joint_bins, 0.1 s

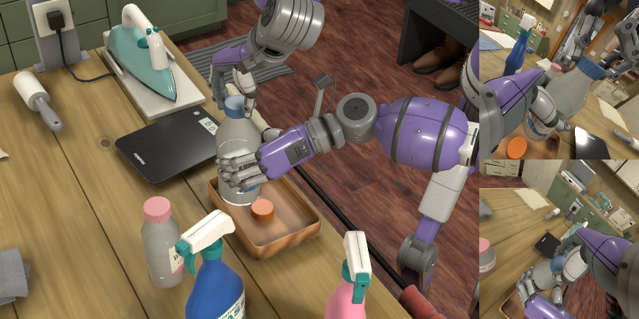R joints 137 40 -120 84 87 -109 136, 521 -330 268, 0 0 -100, -21 -98 0, 32, tips 10 24 124, 25 68 125, 6 74 125, -10 44 55. L joints 83 -10 -88 70 -1 -41 145, 520 -338 160, 13 -90 -42, -99 -14 -1, 63, tips 13 -4 125, 21 -79 126, 4 -84 125, -13 -84 121. Torso joints 478. Camera 1203 179 917, -60 -44 -67, -58 81 -2

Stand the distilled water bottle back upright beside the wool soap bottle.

128 128 128 128 128 128 128 46 128 128 128 128 128 128 128 128 128 128 128 128 128 128 128 128 128 128 128 153 126 137 127 129 122 128 128 126 128 128 126 128 128
